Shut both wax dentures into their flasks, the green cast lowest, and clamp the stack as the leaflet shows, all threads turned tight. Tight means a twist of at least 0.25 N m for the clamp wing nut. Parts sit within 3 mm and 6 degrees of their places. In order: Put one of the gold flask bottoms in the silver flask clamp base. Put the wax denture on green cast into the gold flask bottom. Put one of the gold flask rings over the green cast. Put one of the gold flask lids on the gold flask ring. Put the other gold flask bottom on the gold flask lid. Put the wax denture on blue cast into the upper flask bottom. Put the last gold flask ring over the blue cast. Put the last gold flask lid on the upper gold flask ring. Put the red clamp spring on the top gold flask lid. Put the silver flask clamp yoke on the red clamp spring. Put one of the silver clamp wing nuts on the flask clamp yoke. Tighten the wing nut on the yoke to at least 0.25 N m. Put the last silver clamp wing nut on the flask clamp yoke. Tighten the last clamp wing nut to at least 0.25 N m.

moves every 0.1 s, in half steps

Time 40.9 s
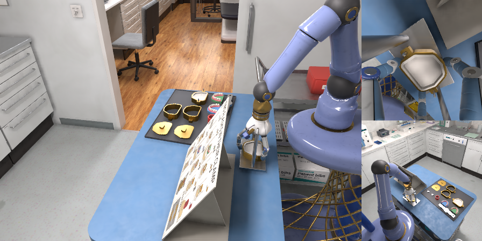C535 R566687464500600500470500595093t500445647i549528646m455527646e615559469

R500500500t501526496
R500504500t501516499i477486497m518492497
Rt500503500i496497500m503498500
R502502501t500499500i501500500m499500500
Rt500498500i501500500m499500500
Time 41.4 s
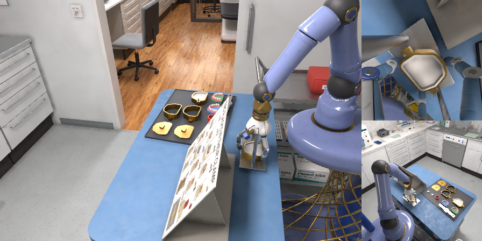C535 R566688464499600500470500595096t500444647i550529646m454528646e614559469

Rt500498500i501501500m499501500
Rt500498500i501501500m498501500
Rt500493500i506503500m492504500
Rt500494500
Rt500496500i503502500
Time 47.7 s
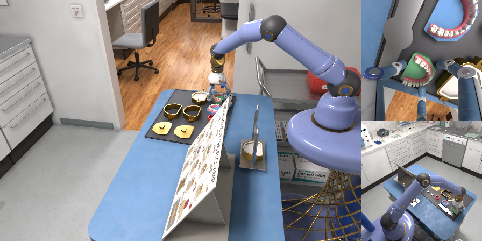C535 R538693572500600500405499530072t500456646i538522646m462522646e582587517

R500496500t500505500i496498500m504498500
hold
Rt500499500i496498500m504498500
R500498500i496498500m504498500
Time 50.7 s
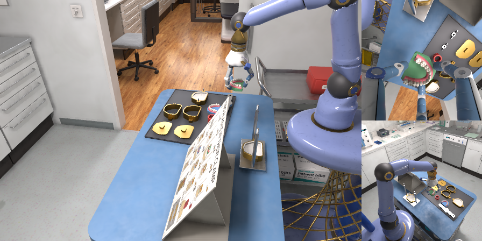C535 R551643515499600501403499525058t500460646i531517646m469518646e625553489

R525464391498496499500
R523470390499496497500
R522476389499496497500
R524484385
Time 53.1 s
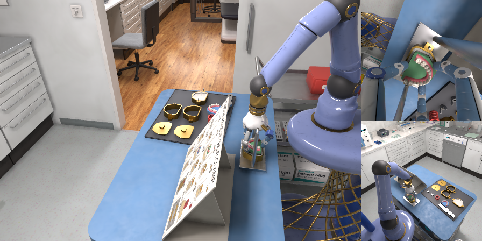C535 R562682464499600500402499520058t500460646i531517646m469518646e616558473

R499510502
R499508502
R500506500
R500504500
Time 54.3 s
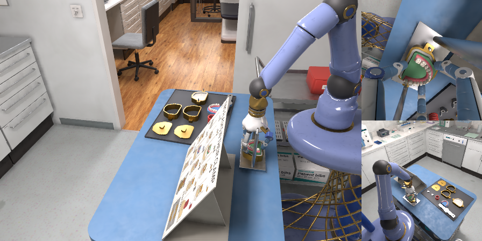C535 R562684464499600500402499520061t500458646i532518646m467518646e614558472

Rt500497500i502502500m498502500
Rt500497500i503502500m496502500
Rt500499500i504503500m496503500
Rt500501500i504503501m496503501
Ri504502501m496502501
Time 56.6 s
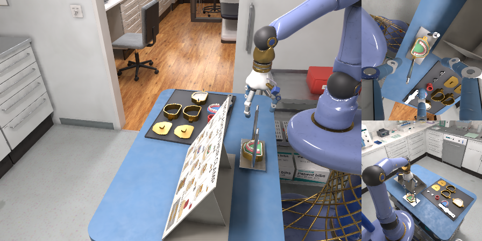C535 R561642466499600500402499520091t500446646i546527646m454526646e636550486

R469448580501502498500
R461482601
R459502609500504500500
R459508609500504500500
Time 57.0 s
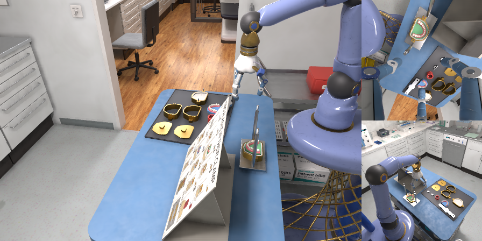C535 R553636488500600499402500522091t500446646i546527646m454526646e633551487

R458512606502504501500
R450516603502504501500
R443526596502504501500
R434536588502504501500e410534494
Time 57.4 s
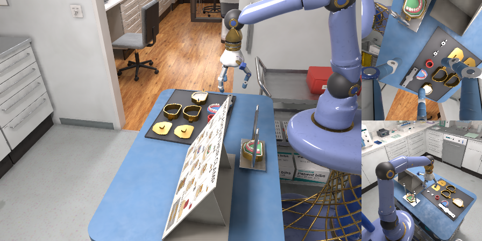C535 R542640509500600499403500524091t500446646i546527646m454526646e620554487

R428548575502504501500
R422556565502504501500
R418562560502504501500
R417564554502504504500
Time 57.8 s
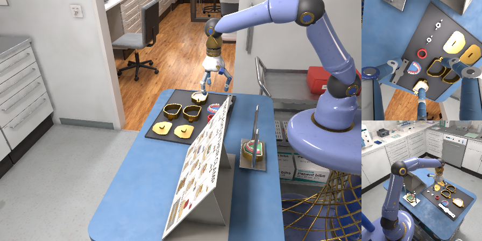C535 R526652523501600500404501527091t500446646i546527646m454526646e599565488

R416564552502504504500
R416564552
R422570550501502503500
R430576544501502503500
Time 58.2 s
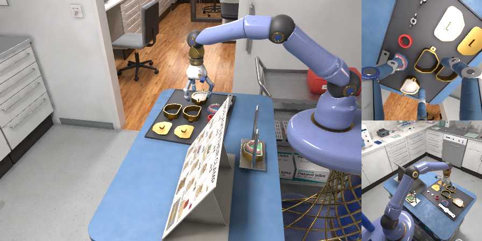C535 R510666534501600500404501529091t500446646i546527646m454526646e582581496

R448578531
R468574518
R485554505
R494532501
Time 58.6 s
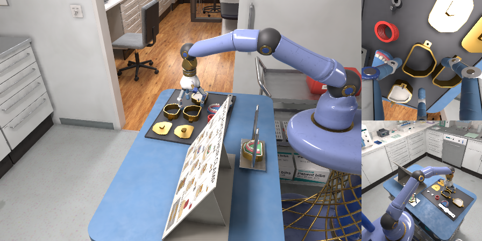C535 R504679537501600500405501530091t500446646i546527646m454526646e574594501

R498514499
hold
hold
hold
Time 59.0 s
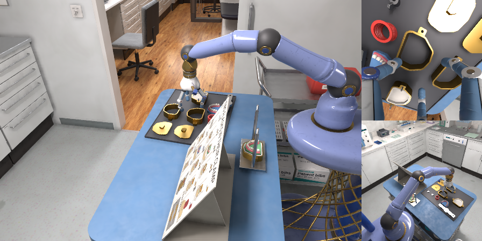C535 R504680537500600500405500530091t500446646i546527646m454526646e574594501

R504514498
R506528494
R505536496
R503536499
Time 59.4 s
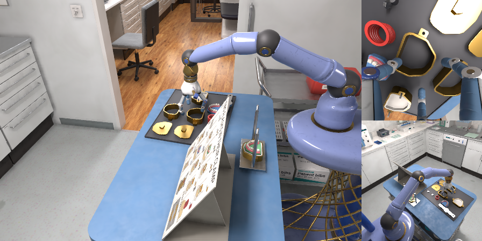C535 R505686536500600500405500530091t500446646i546527646m454526646e573595501

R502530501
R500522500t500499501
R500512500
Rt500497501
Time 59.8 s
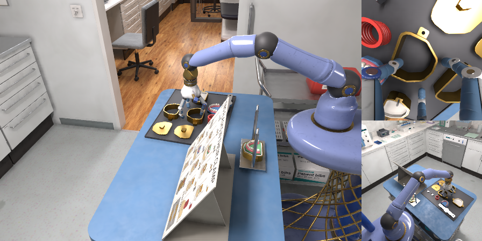C535 R505690536500600500405500530089t500449647i546527646m454526646e572597501

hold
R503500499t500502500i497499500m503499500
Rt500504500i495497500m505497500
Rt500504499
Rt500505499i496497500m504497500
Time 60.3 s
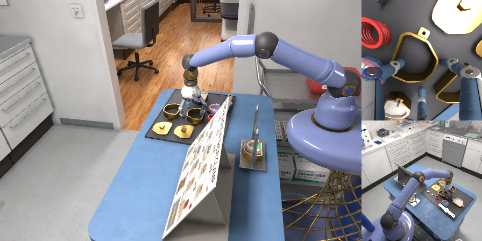C535 R505690536500600500405500530081t500452647i543525646m458524646e572597501

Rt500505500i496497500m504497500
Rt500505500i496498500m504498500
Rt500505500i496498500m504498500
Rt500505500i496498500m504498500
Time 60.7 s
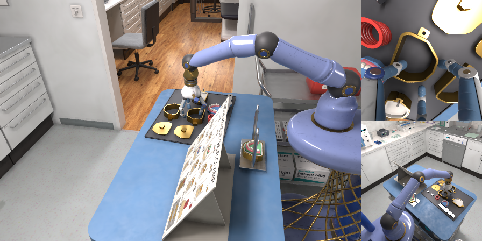C535 R505690536500600500405500530071t500458646i538522646m462522647e572597501

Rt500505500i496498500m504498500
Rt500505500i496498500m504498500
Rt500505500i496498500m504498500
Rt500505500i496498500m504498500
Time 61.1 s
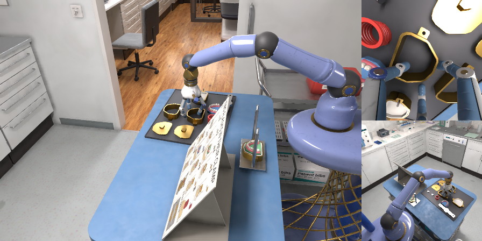C535 R505690536500600500405500530060t500464646i534520647m466520647e572597501

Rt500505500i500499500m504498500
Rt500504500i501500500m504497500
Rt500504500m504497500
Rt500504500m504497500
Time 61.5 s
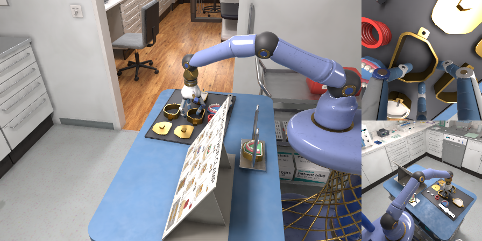C535 R505690536500600500405500530053t500470646i534520647m471517647e572597501

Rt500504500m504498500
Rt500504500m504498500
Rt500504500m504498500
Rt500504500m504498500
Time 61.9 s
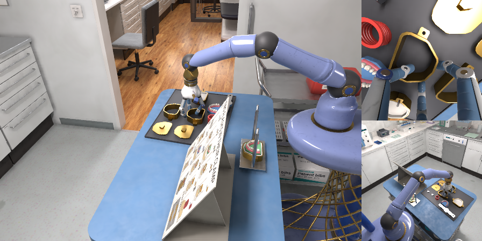C535 R505690536500600500405500530046t500475646i534520647m475514647e572597501

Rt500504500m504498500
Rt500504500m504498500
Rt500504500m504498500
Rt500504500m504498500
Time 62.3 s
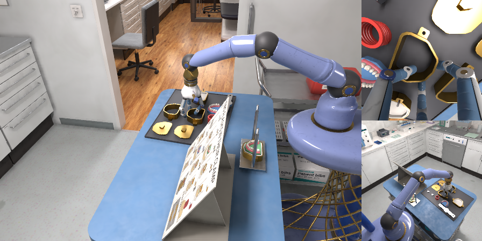C535 R505690536500600500405500530040t500480646i534520647m480512647e572597501

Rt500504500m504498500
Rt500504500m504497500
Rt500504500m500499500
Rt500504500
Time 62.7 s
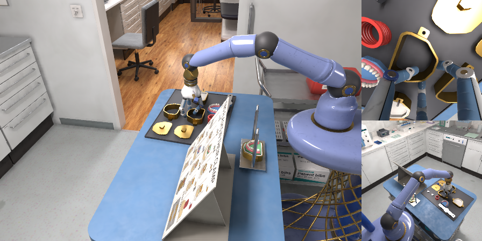C535 R505690537500600500405500530035t500485646i535520647m482510647e572597501

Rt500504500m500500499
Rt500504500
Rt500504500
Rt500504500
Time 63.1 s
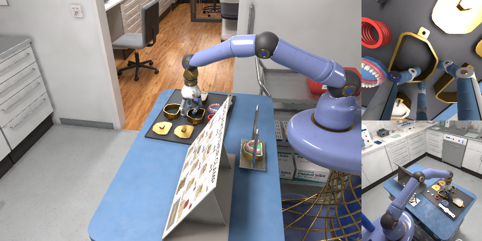C535 R505690536500600500405500530032t500490646i535520647m481511647e572597501

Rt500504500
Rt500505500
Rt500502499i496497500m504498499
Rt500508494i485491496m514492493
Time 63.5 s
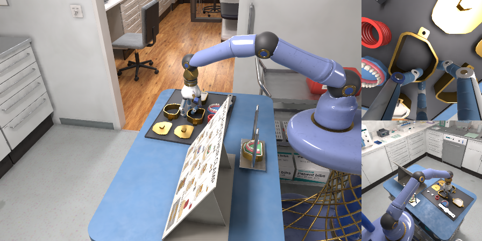C535 R505690536500600500405500530028t500495646i534520647m482511647e572597501

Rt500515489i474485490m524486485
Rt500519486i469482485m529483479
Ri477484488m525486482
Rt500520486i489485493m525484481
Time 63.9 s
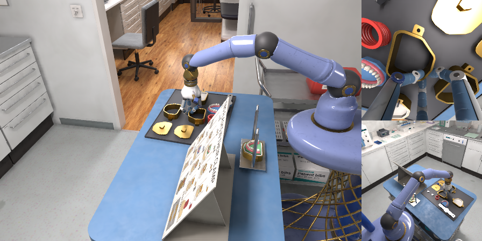C535 R505690536500600500405500530007t500498643i511514640m489508644e572597501

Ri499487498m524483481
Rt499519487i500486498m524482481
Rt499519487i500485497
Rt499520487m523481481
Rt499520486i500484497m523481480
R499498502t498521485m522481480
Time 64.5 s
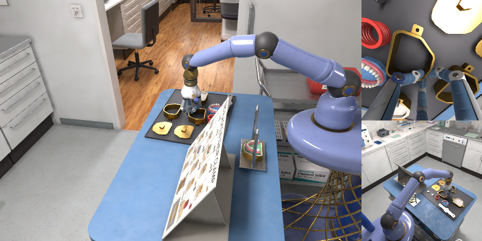C535 R505690536500600500405500530007t500498644i513514641m489507644e572597501

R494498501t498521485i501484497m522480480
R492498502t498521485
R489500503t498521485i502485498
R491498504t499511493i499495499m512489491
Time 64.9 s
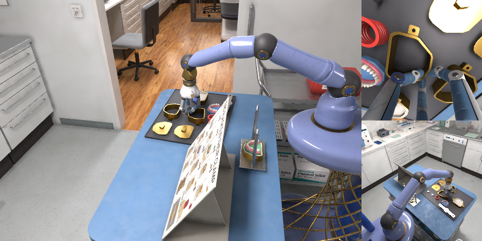C535 R503690537500600500405500530007t500497644i513512642m489507644e572599502

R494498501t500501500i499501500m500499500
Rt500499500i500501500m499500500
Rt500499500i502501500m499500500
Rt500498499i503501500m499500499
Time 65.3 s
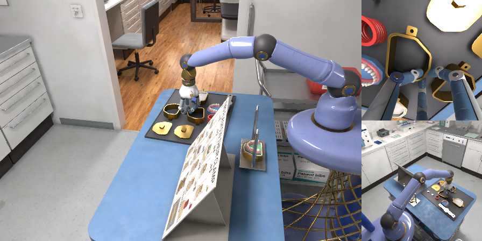C535 R503690537500600500405500530011t500495645i514514642m487509645e571599502

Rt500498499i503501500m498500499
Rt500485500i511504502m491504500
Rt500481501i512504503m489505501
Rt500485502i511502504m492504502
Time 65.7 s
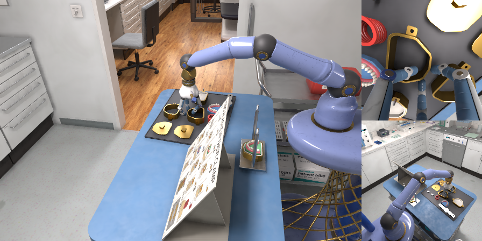C535 R503690537500600500405500530034t500479645i524517644m479512645e571599502

Ri505500503m498501502
R500494500t500491501i508503502m495503501
R500486500t500487501i512506501m490506501
R500478500t500483500i516508500m486508500
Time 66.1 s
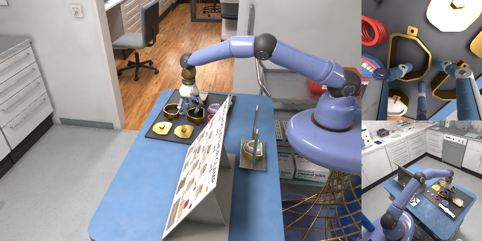C535 R503688537500600500405500530055t500466647i535521647m471517647e572599502

R500474500t500482500i517509500m484509500
R503472499t500483500i516509500m484509500
R505474496i509505500m489506500
R508480491500498500500i503502500
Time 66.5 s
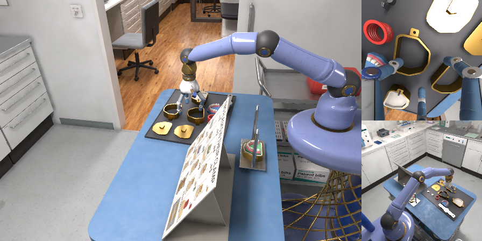C535 R503683536500600500405500530093t500448647i551529647m455526647e573596501

R511484486500494500500i499499500e507482481
R516490482500490500500i497498500e508480479
R517494480500488500500i496498500e511478483
R516496482500490500500
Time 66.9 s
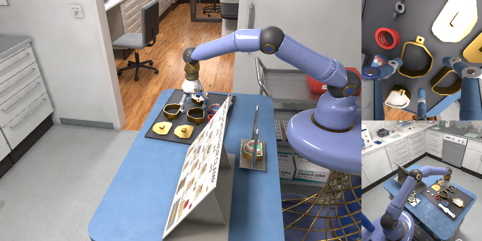C535 R506681533499600500403499523092t500447647i548528647m454526647e575591498

R512496484500492500500
R508498486499494497500
hold
R501500498
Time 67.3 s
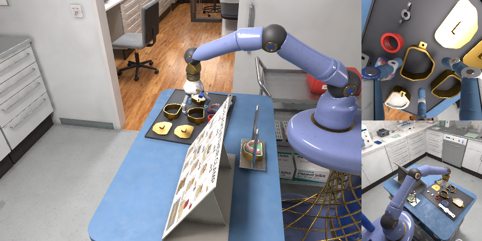C535 R508681530500600500402500520091t500447647i547527647m454526647e576589496

hold
hold
hold
R507512504500486500500
R512524507500474500500
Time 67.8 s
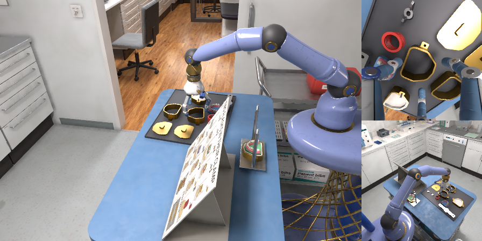C535 R509683531500600500401500513091t500447647i547527647m454526647e576589496

R510534506500480500500
R505534503
R502530501
R500522500
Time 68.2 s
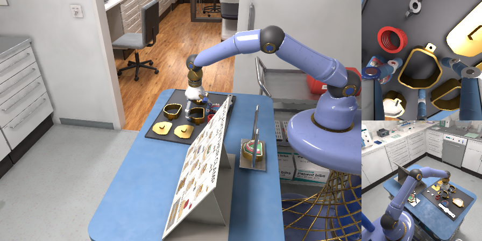C535 R510689531500600500400500507091t500447647i547527647m454526647e575591497

R500512500
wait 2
Rt500504500i496498500m504498500
hold
Rt500504500i496498500m504498500
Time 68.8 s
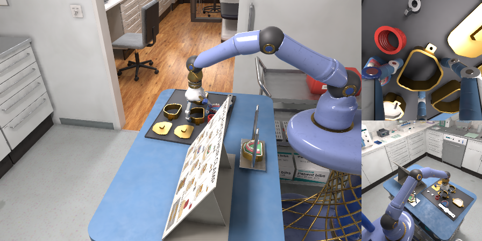C535 R510690531500600500400500508086t500450647i545526647m456525647e575591498

Rt500505500i496498500m504498500
Rt500505500i496497500m504498500
Rt500500499m504498500
Rt500505499i494496499m506496499
Rt500516497i480489495m519489495
Rt500527494i468482490m531482490
Rt500529493i466480488m534481488
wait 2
Rm533480488
hold
R500496500
hold
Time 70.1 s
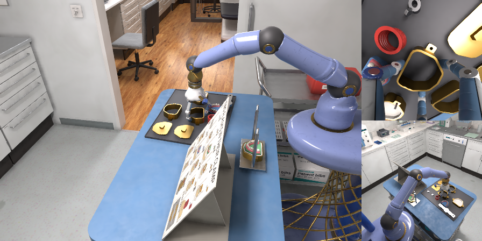C535 R510690531500600500400500508077t500454646i541524646m460523646e575592498

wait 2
R500488500
R500476500
R500458500
R503440499
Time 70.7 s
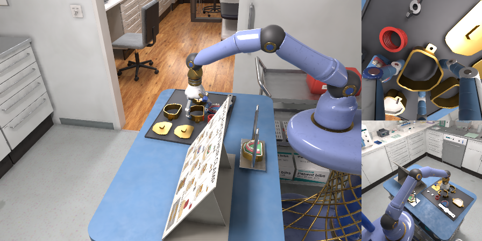C535 R510686531500600500400500508077t500454646i541524646m460523646e576589497

R508418495
R516400486
R534400472
R551408456500502500500
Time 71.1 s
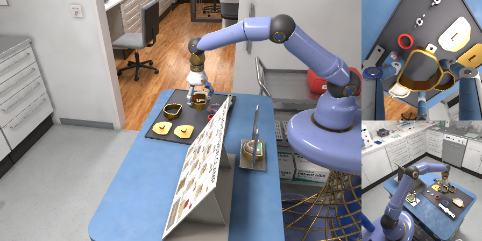C535 R513668529500600500400500507077t500454646i541524646m460523646e584579495

R561416446500504500500
R567422441498506499500
R571426438
R571428438499506497500
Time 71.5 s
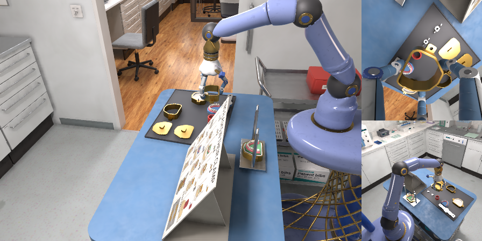C535 R526651517499600500401499510077t500454646i541524646m460523646e600564488

R572432434499506497500
R571436431499506497500
R569444423499506497500
R567454414499506497500
